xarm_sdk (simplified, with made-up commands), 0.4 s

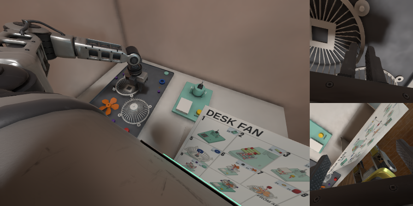R 325 -270 456, 0 0 -100, -58 -82 0, 110. L 393 335 42, 0 0 -100, 14 -99 0, 16. Base. Head 32 57. Camera 99 37 511, 46 29 -84, 53 -85 0
right.set_servo_cartesian([325.2, -270.1, 455.9, -179.9, -0.1, -35.4])
right.set_gripper_position(850)
left.set_servo_cartesian([393.0, 334.8, 41.5, -179.8, 0.1, 8.0])
left.set_gripper_position(120)
base.move(0.0, 0.0, 0.0)
head.move(32.1, 57.1)

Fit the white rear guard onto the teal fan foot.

right.set_servo_cartesian([325.2, -270.4, 455.9, -179.9, -0.1, -35.4])
left.set_servo_cartesian([393.0, 334.7, 41.5, -179.8, 0.1, 8.0])
left.set_gripper_position(0)
